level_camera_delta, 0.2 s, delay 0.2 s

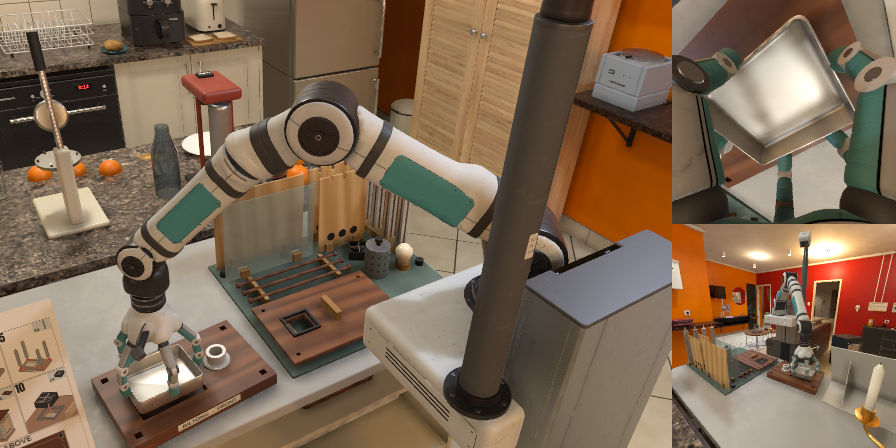R -302 862 845, 0 100 -5, -62 4 78, 107, tips 0 -72 147, 68 -23 147, 32 46 146, -32 46 147, -70 -23 147. Base. Camera 935, 2 53 85, 100 -5 0

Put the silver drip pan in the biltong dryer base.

R501508504497500501485t500520500i473508499m500479497r499478497l527507500
